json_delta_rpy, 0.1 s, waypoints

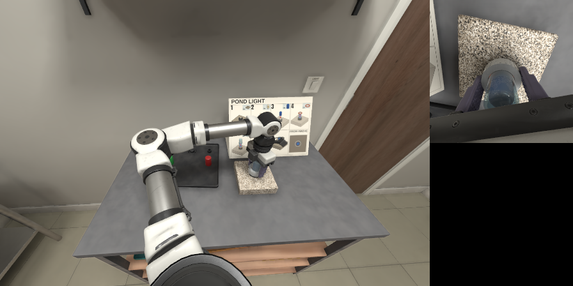R 615 -271 72, 0 0 -100, -97 -24 0, 59. Base. Head -12 40. Camera 253 -17 557, 75 -16 -64, -21 -98 0

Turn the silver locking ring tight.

{"arm": {"position": {"x": 0.1, "y": -0.4, "z": -0.2}, "rotation": {"roll": 0.0, "pitch": -0.1, "yaw": 13.5}, "grip": 0.53}, "base": {"forward": 0.2, "left": 0.2, "turn_left": 0.0}, "head": {"pan": 0.2, "tilt": 0.0}}
